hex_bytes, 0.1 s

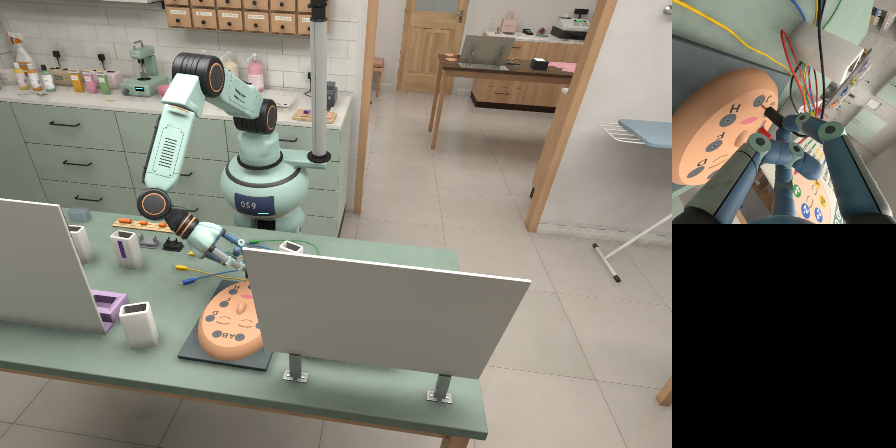R -204 654 817, 80 60 -11, 59 -80 -10, 14, tips 0 28 102, 8 3 144, -7 3 143. Base. Camera 755, 2 54 84, 100 -4 0

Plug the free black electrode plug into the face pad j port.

7E97F184280A810816FFF800800800800800800800800800800800800
